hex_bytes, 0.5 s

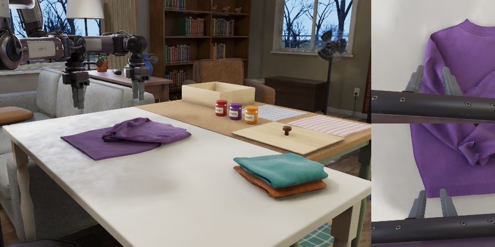R -383 247 1196, 0 100 0, 63 0 -77, 25. L -191 247 1366, 0 100 -1, 62 -1 -78, 34. Base. Camera 367, 0 26 97, 100 0 0

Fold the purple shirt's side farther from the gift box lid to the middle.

7FF7FFA37800800800C4A7F97F7A2F800800800AFF800800800
